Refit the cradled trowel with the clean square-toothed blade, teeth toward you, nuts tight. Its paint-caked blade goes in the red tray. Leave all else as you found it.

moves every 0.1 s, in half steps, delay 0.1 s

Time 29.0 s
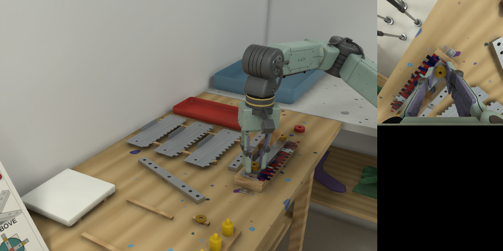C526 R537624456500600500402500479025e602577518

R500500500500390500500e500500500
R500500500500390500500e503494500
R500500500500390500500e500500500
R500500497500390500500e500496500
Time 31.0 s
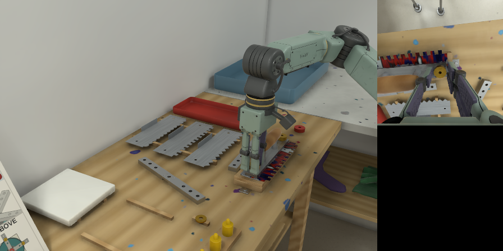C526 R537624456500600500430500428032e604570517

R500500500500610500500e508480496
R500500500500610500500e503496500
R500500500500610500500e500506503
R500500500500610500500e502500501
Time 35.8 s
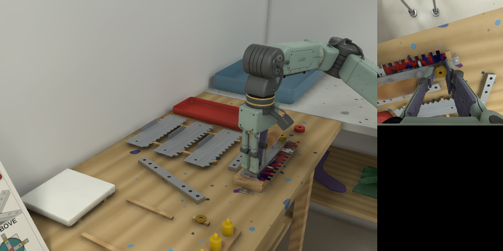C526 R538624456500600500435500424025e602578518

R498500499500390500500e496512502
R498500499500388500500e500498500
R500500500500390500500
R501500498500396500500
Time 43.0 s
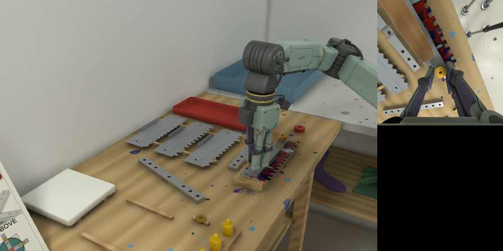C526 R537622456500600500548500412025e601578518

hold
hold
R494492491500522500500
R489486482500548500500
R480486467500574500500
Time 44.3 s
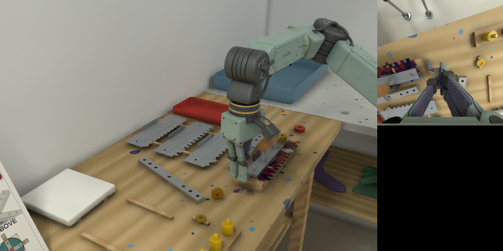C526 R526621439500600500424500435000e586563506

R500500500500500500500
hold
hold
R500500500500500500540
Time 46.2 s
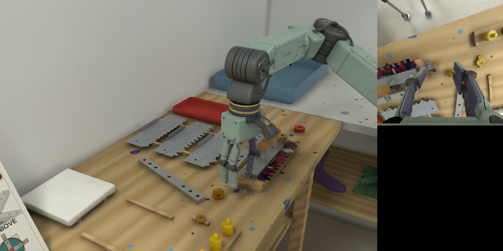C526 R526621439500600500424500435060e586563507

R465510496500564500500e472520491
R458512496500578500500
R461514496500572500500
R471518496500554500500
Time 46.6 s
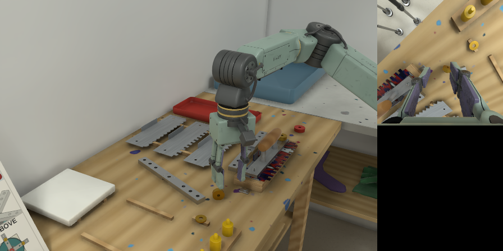C526 R519623438501600500403501475040e581565504

R484530498500530500500
R496538499
R502534501
R503522500500500503500
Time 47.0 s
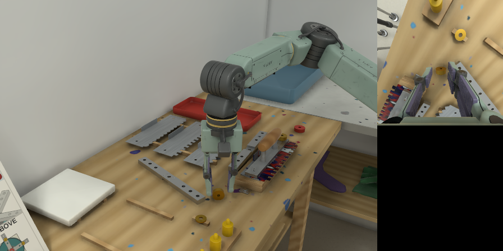C526 R515629438501600500400501500035e578565502

R500512500
R500504500500500500500
hold
hold
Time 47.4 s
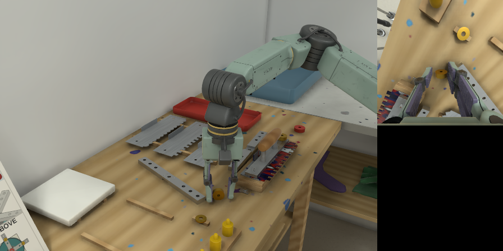C526 R515632437500600500400500501035e578567503

R500498500500500500465
hold
hold
hold
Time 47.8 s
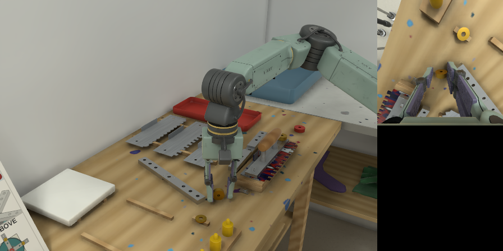C526 R515632437500600500400500501028e578567503

hold
hold
hold
hold
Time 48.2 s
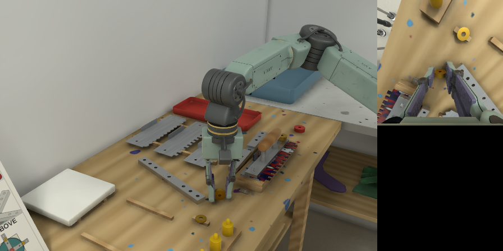C526 R515632437500600500400500500025e578567503

R500492500497498500500
R500476500494498501500
R502472501487494500500
R504480501478488499500
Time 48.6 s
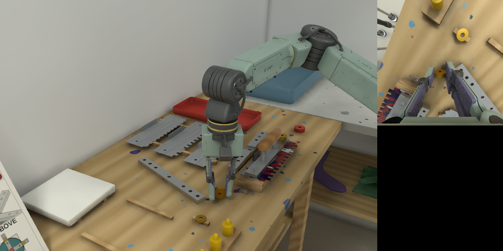C526 R515630437500600498400500500025e579566503

R505488504470486497500
R505494504467486498500
R506498502468486496500
R506498502468484496500
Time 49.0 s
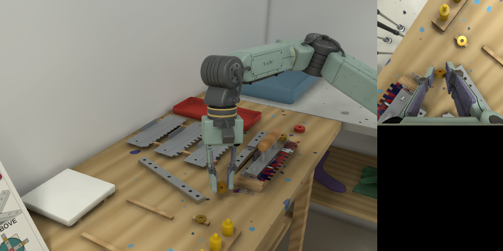C526 R516626438502598478400500490025e584575509

R504498501469484494500
R503500502469484494500
R504502501468484493500
R504502501469486492500
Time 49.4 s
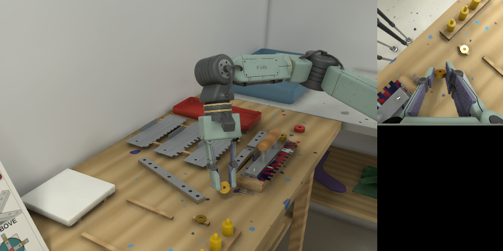C526 R518626438510589456402500478025e587587513

R503502502470486490500
R503502502470484490500
R504502501470484490500
R503502500471486488500
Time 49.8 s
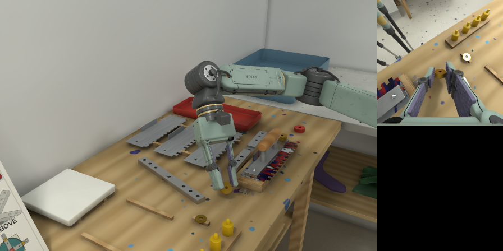C526 R518626439521576438406500467025e586599513

R503502500472486487500
R503504500472484487500
R503506500471484486500
R503506500472484484500
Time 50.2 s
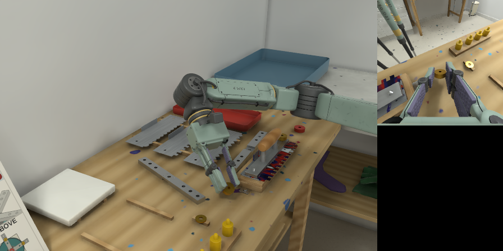C526 R519627439535558427410500457025e582608510

R503510500475486486500
R503516500481490488500
R501520498488494493500
R500518500
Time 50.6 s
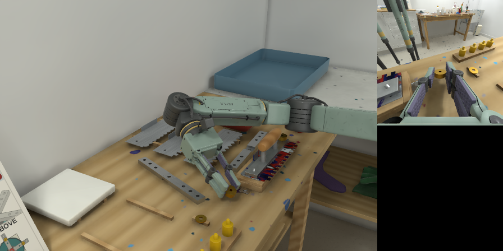C526 R520629439548539422415500448025e578616505

R500514500
hold
hold
hold
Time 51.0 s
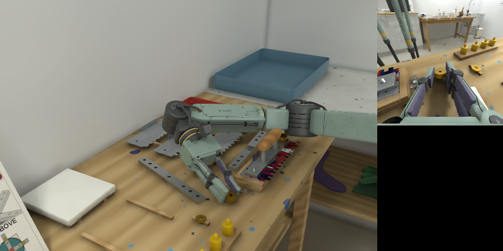C526 R520632439549537421415500447025e578619505

R500500500500500500513
R500500500
hold
hold
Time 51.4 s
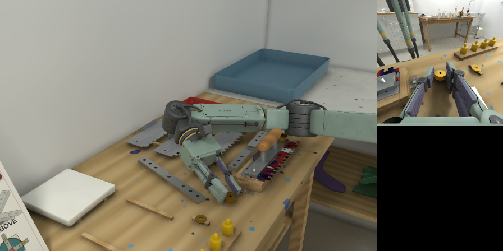C526 R520632439549537421415500447031e578619505

R500496500
R500478500
R500460500
R500454500506500502500e497464508
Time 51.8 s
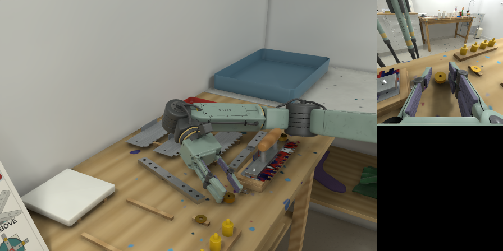C526 R520630439549537421415500447038e578618505

R501458498512500507500e496454509
R501468498520500513500
R501482498527500518500
R501490498530500520500
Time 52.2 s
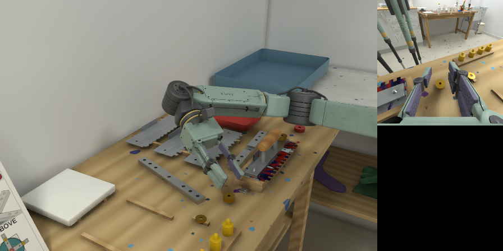C526 R520622439547547425415500447038e577609507

R501492498533500520500
R501494498533500520500
R502496497530500520500
R502496497530500520500
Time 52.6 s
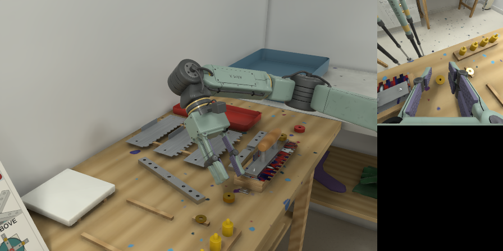C526 R520620438538570440415500447038e578598508

R501496498533500520500
R501496496533500520500
R502498497530500520500e508444499
R502498497530500520500
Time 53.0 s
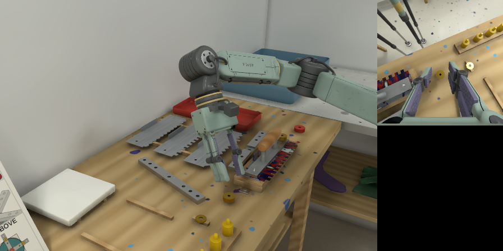C526 R520619437526587459415500447038e579588509

R502498497531500518500
R501498496533500520500
R502500497532500521500
R502500497530500520500
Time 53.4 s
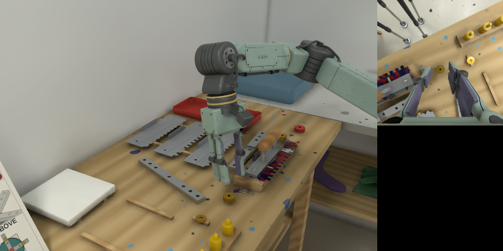C526 R521619437512597481415501447038e580576507

R502500497527500518500
R501500498516500509500
hold
R499500502500500500500
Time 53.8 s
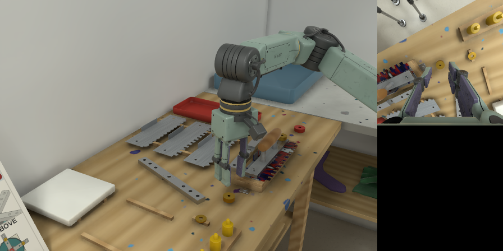C526 R521619436500600500415500447038e580568504

R500500500
hold
hold
hold
R500486500500518500496
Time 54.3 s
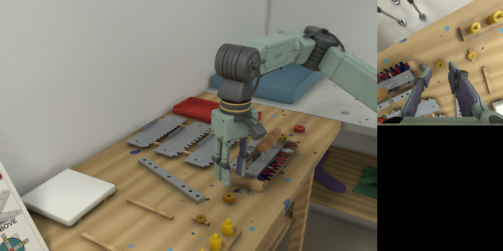C526 R521619436500600500415500447038e580568504

R502470501500540500500
R507460508500560500500
R513460520500572500500
R525468536500584500500e540486517
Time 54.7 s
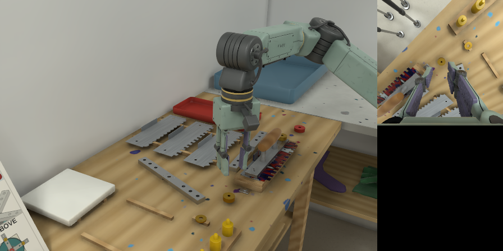C526 R522612437500600500402500479034e582563504

R536478552500592500500e553498529
R542484561500598500500e569490531
R545484563500600500500e570498530
R545488563498600499500e572496524
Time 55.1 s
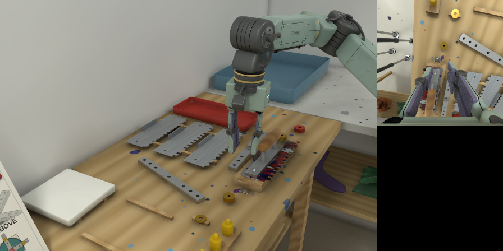C526 R530607449499600500412499547034e594559509

R544494565498600499500e575498523
R545498566501602498500e574502521
R545500566501602498500e580492513
R544500565498600499500e577498510
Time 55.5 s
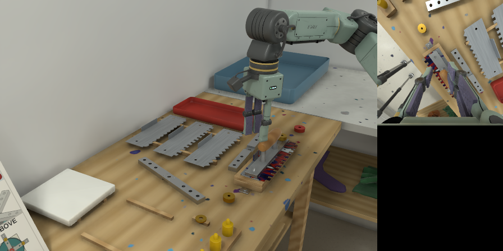C526 R540606463500600500468500595034e611559515

R544500565500600500500e576504509
R544500565501600498500e577492500
R545500563501600498500e574496498
R545500563500598500500e571506498
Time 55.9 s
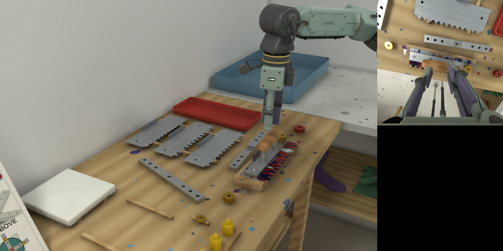C526 R550606478500600500543500590034e629559516

R544500565500598500500e573494489
R543500562500596500500e565494486
R540500557501588498500e553508492
R528504543501566498500e536508495
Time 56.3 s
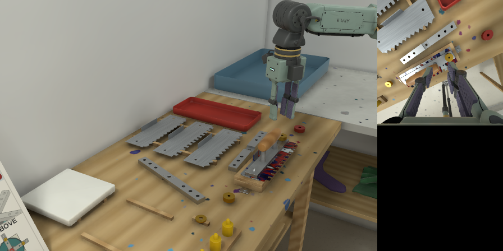C526 R559606491499600500592501539034e645559515

R518508529500544500500
R510506513500522500500
hold
hold
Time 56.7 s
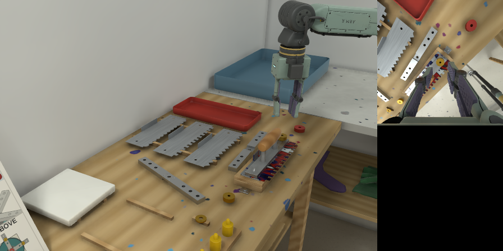C526 R563607497499600500599501512034e651560513

hold
hold
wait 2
R500512500500520500500
R503526500500546500500e500508503
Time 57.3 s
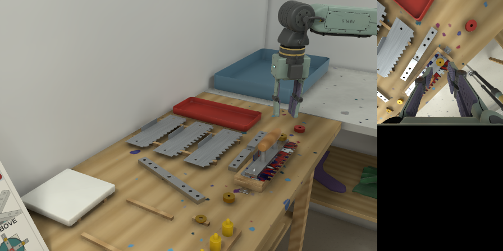C526 R563607497499600500599501510034e651560513

R503540500500570500500e502516507
R500550500500588500500e500530513
R500554500500594500500e501520508
R500552500500590500500e503500500
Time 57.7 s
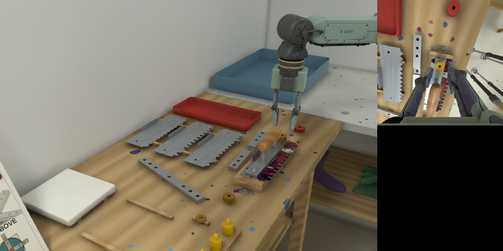C526 R563617496500600500590500456034e651563515

R500542500500574500500
R500528500500552500500
R500512500500526500500
R500504500
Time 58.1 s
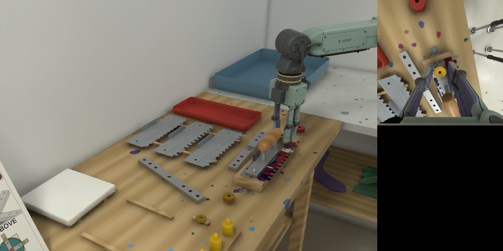C526 R563625497500600500559500419034e652561514

hold
hold
R500500500500476500466
R500500500500450500500
R500500500500422500500
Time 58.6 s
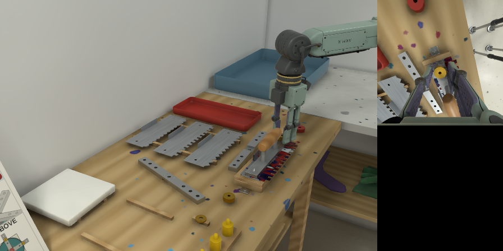C526 R563625497500600500563500423034e652562514

R500500500500404500500e497546518
R501500498500390500500
R503500500500388500500
R503500500500390500500
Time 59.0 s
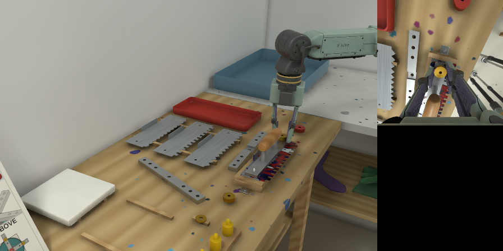C526 R563625497499600500598501480026e651571517

R503500500501388498500
R502500501501390498500e492522507
R502500501500390500500e499508502
R502500501500390500500e499508502
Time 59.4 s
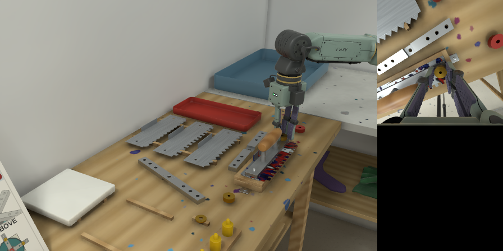C526 R563625496500600500580500559025e649578520

R502500501500390500500e501496498
R502500501500388500500
R502500501501392498500e503494500
R502500501501390498500e500496500
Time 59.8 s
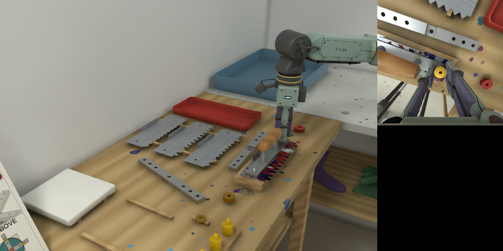C526 R563625496500600500510500599025e649579520

R502500501500390500500e501494498
R500500503500388500500e501496498
R500500503500388500500e497502500
R500500503500392500500e498496499
